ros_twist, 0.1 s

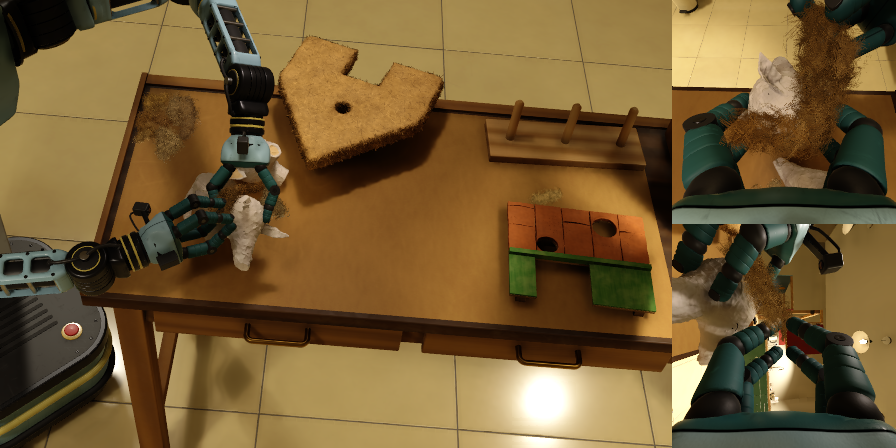R 571 247 194, 29 95 14, -8 -12 99, 3, tips 19 -9 131, 19 10 131, -19 10 131, -19 -9 131. L 542 312 128, 55 -50 -67, -69 -73 -2, 63, tips 19 39 131, 19 -40 131, -19 -34 131, -19 34 131. Camera 1375 -338 1342, -45 47 -76, 67 74 7

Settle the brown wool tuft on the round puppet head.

right_twist: {linear: {x: 0.005, y: -0.009, z: -0.004}, angular: {x: 0.24, y: 0.07, z: -0.33}}
right_gripper: {position: 0.002}
right_thumb: {thumb_x: 0.000, thumb_y: 0.000, thumb_z: 0.000}
right_index: {index_x: 0.000, index_y: 0.000, index_z: 0.000}
right_middle: {middle_x: 0.000, middle_y: 0.000, middle_z: 0.000}
right_ring: {ring_x: 0.000, ring_y: 0.000, ring_z: 0.000}
left_twist: {linear: {x: 0.000, y: 0.000, z: 0.000}, angular: {x: 0.00, y: 0.00, z: 0.00}}
left_gripper: {position: 0.048}
left_thumb: {thumb_x: 0.000, thumb_y: 0.000, thumb_z: 0.000}
left_index: {index_x: 0.000, index_y: 0.000, index_z: 0.000}
left_middle: {middle_x: 0.000, middle_y: 0.000, middle_z: 0.000}
left_ring: {ring_x: 0.000, ring_y: 0.000, ring_z: 0.000}
